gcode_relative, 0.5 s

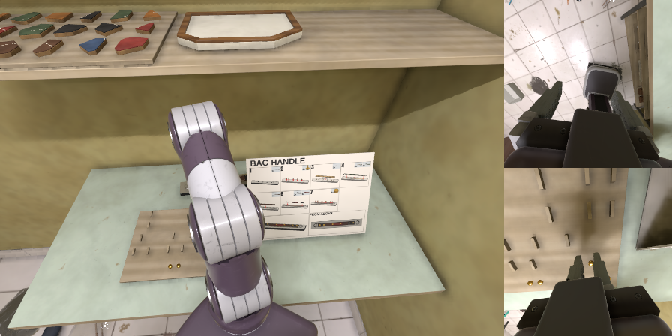R 245 -361 50, 0 0 -100, -81 -59 0, 22. L 381 218 182, 0 0 -100, 0 -100 0, 94. Base. Head -64 47. Camera -23 -72 788, 30 -62 -73, -90 -44 0

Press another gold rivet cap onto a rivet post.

T1 G91 G1 X-7.3 Y7.9 Z-2.6
